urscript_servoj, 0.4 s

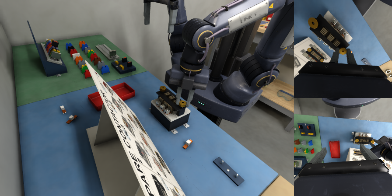R joints -26 11 13 82 -18 100 37, 363 -103 315, 0 0 -100, 0 100 0, 110. L joints -32 24 -12 99 -15 65 60, 427 104 123, 0 0 -100, -53 85 0, 23. Torso joints 461. Camera 834 342 479, -55 -56 -61, -74 67 5
servoj([-0.4500, 0.1880, 0.2235, 1.4261, -0.3180, 1.7493, 0.6515]) # right
rq_move(0) # right
servoj([-0.5650, 0.4190, -0.2110, 1.7354, -0.2683, 1.1376, 1.0545]) # left
rq_move(201) # left
set_torso([0.461])

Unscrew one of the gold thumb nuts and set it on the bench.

servoj([-0.4488, 0.1873, 0.2230, 1.4306, -0.3177, 1.7449, 0.6511]) # right
servoj([-0.7369, 0.4422, -0.4351, 1.7384, -0.1677, 1.1193, 1.9330]) # left
rq_move(209) # left
set_torso([0.462])
